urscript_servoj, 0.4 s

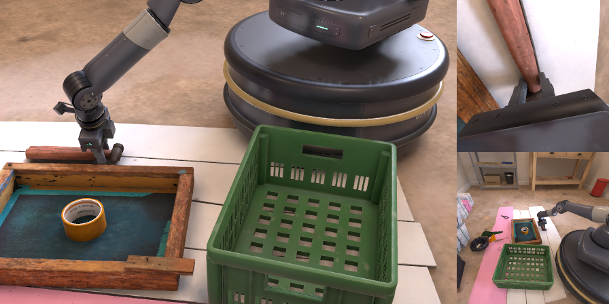R joints 20 111 15 -17 62 35, 586 -253 32, -19 -21 -96, -69 -67 28, 29. Torso joints 10. Camera 1054 729 769, -55 -60 -58, -74 68 0
servoj([0.3464, 1.9300, 0.2670, -0.3048, 1.0826, 0.6172])
rq_move(189)
set_torso([0.010])

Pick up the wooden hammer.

servoj([0.2940, 1.6914, 0.5971, -0.3218, 0.7749, 0.7806])
rq_move(255)
